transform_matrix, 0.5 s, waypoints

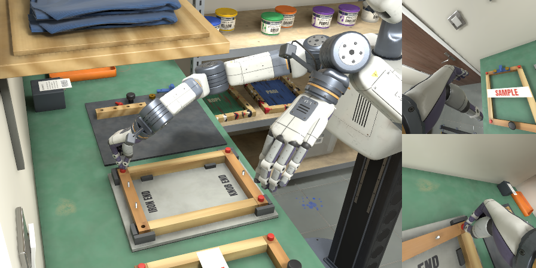R 705 -299 67, 2 0 -100, 57 -82 1, 0, tips 14 40 124, 17 50 125, 6 44 64, -10 42 58, -22 41 52. L 608 256 413, 0 0 -100, -97 -24 0, 96, tips 15 12 123, 21 -106 124, 4 -106 125, -13 -107 122, -28 -104 102. Base. Camera 1096 750 924, -44 -70 -56, -86 50 5
right matrix: 0.822 0.569 0.021 0.705 0.569 -0.822 0.001 -0.299 0.018 0.011 -1.000 0.067; gripper: 0.000; thumb: 0.014 0.040 0.124; index: 0.017 0.050 0.125; middle: 0.006 0.044 0.064; ring: -0.010 0.042 0.058; little: -0.022 0.041 0.052
left matrix: 0.236 -0.972 0.004 0.608 -0.972 -0.237 -0.003 0.256 0.004 -0.004 -1.000 0.413; gripper: 0.096; thumb: 0.015 0.012 0.123; index: 0.021 -0.106 0.124; middle: 0.004 -0.106 0.125; ring: -0.013 -0.107 0.122; little: -0.028 -0.104 0.102
base: 0.000 0.000 0.000

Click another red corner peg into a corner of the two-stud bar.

right matrix: 0.821 0.570 0.006 0.698 0.570 -0.821 0.004 -0.313 0.007 0.001 -1.000 0.074; thumb: 0.016 0.055 0.119; index: 0.019 0.037 0.120; middle: 0.006 0.045 0.062; ring: -0.011 0.043 0.056; little: -0.022 0.042 0.051
left matrix: 0.236 -0.972 0.002 0.611 -0.972 -0.236 -0.002 0.255 0.003 -0.001 -1.000 0.412
